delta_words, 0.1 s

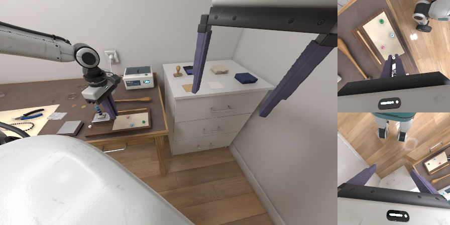R 123 140 195, 0 100 0, -83 0 55, 128. L -255 372 370, 0 100 0, -19 0 -98, 11. Camera 449, 0 69 72, 100 0 0

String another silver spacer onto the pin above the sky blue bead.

R right 0 L left 14 up 45 away 4 tipaway 0 close 4
